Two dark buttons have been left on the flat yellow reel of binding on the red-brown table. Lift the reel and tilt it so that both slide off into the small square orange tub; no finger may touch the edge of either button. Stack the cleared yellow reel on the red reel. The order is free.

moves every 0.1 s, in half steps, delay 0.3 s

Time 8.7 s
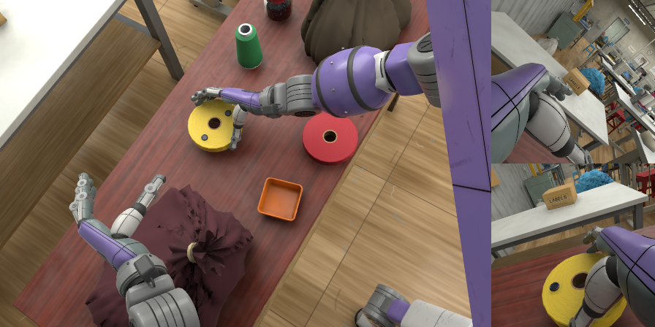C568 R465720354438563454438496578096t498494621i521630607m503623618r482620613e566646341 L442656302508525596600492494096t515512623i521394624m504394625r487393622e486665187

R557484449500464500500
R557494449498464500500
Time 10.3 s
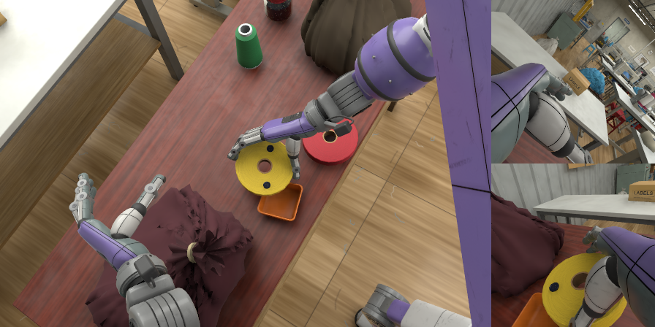C568 R494719327470576442405485529096t498494621i521630607m503623618r482620613e577631352 L442656302508525596600492494096t515512623i521394624m504394625r487393622e486665187

R500496498516500504500
R500496498514500504500
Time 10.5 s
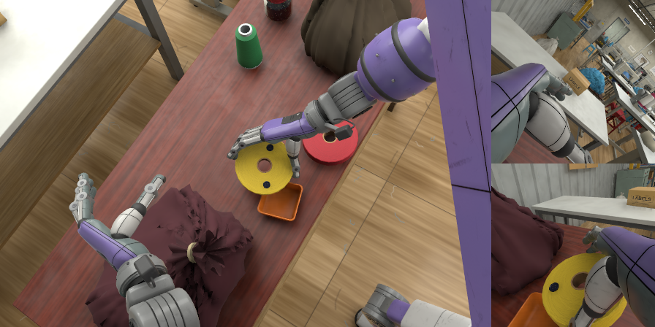C568 R494719328470578446405483528096t498494621i521630607m503623618r482620613e579631351 L442656302508525596600492494096t515512623i521394624m504394625r487393622e486665187

R500496498514500504500
R500496496512500503500
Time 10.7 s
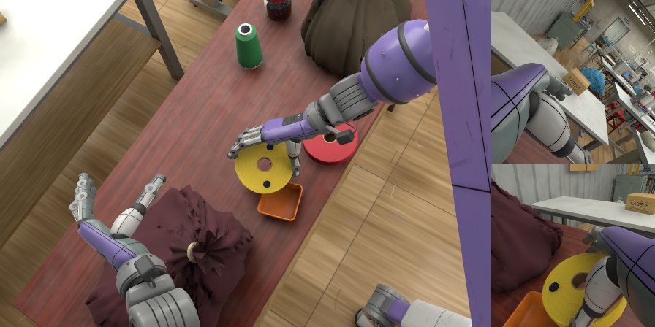C568 R494719328469581451406480526096t498494621i521630607m503623618r482620613e582632351 L442656302508525596599492494096t515512623i521394624m504394625r487393622e486665187

R500496496512500503500
R500496496512500503500
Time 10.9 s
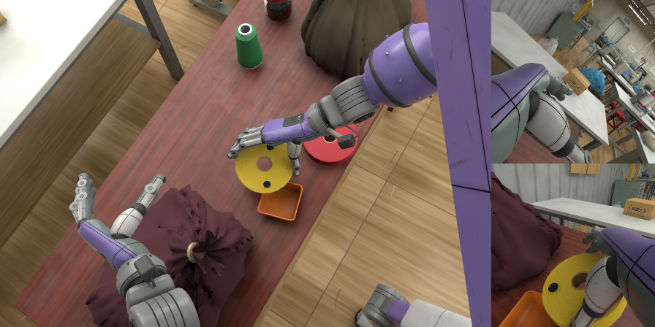C568 R494718328468583455406477525096t498494621i521630607m503623618r482620613e585634349 L442656302508525596599492494096t515512623i521394624m504394625r487393622e486665187

R502496496512500503500
R502496496512500503500
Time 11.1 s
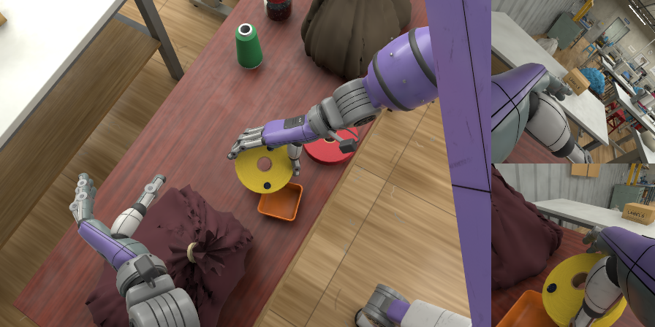C568 R494718327467585459406475524096t498494621i521630607m503623618r482620613e587635348 L442656302508525596599492494096t515512623i521394624m504394625r487393622e486665187

R500496496510500503500
R500496496510500503500
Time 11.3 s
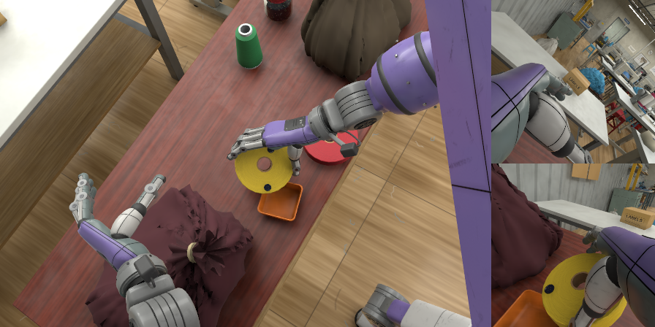C568 R494718327466586462406473523096t498494621i521630607m503623618r482620613e590637346 L442656302508525596599492494096t515512623i521394624m504394625r487393622e486665187

R500498496512500503500
R501498494512500503500
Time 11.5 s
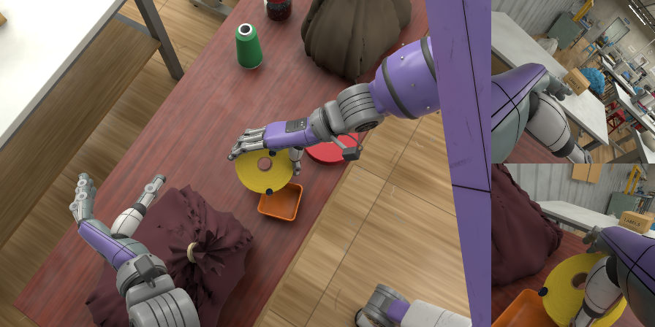C568 R494717327465587467407471522096t498494621i521630607m503623618r482620613e592639345 L442656302508525596599492494096t515512623i521394624m504394625r487393622e486665187

R500496496512500503500
R500496496512500503500
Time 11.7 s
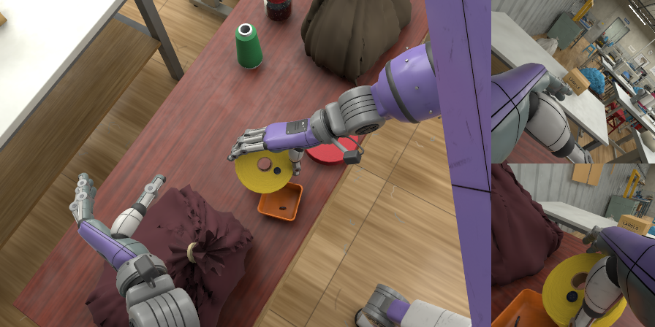C568 R494717326464588469407469521096t498494621i521630607m503623618r482620613e595641342 L442656302508525596599492494096t515512623i521394624m504394625r487393622e486665187

R502498496512500503500
R502498496510500503500
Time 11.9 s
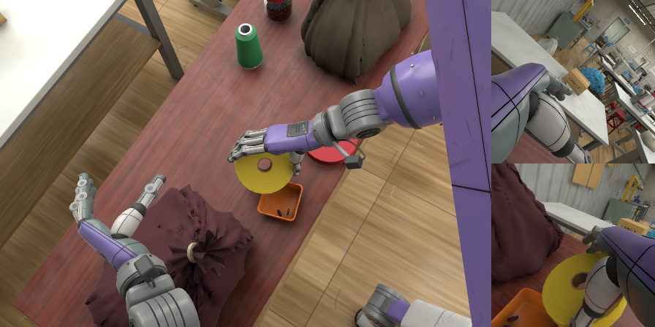C568 R494717326463589473407467519096t498494621i521630607m503623618r482620613e597643340 L442656302508525596599492494096t515512623i521394624m504394625r487393622e486665187

R500498498506500501500
hold
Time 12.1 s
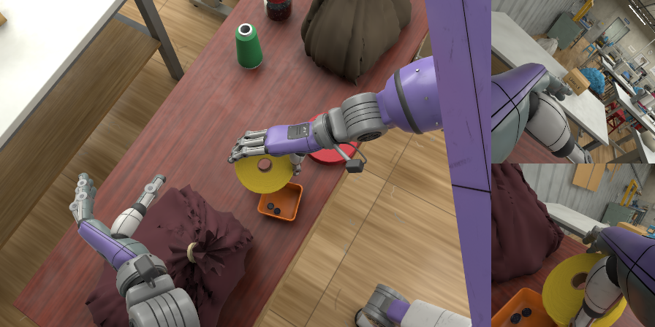C568 R494717326462590478408465517096t498494621i521630607m503623618r482620613e599645337 L442656302508525596599492494096t515512623i521394624m504394625r487393622e486665187

hold
hold
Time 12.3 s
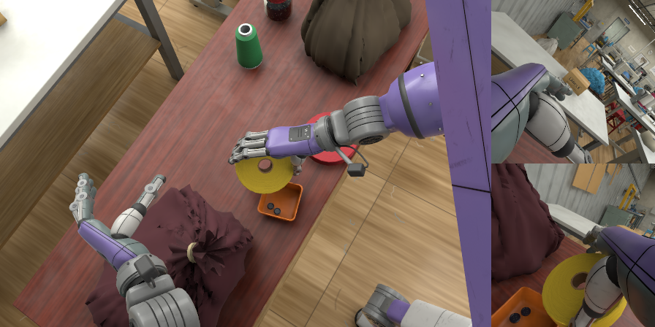C568 R494716326462590480408465517096t498494621i521630607m503623618r482620613e600646335 L442656302508525596600492494096t515512623i521394624m504394625r487393622e486665187

R504494502496502500500
R507490505490504499500
R515488510484510498500
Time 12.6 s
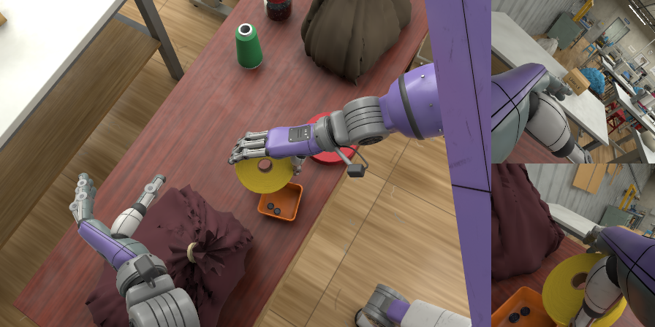C568 R494717326462590480408465517096t498494621i521630607m503623618r482620613e600646335 L442657302508526596600492494096t515512623i521394624m504394625r487393622e486665187

R522486517480518498500
R528488520476522497500
